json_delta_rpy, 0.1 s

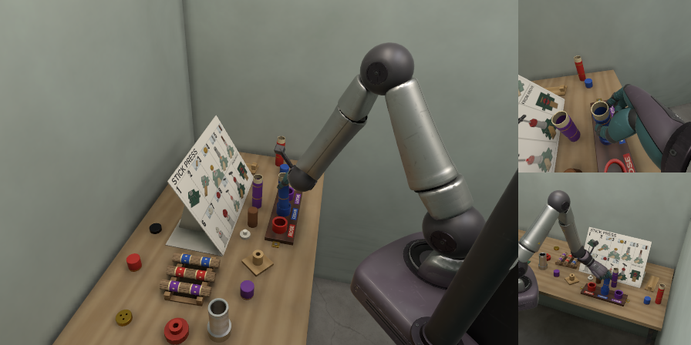R 567 71 142, 57 20 -80, 34 -94 1, 18, tips 14 25 124, 14 70 125, 6 45 63, -10 43 56, -22 42 51. Base. Camera -173 602 834, 70 -41 -58, -48 -88 4

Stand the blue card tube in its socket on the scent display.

{"arm": {"position": {"x": -2.0, "y": -0.5, "z": -6.0}, "rotation": {"roll": 0.6, "pitch": -1.2, "yaw": 0.0}, "grip": 0.02}}
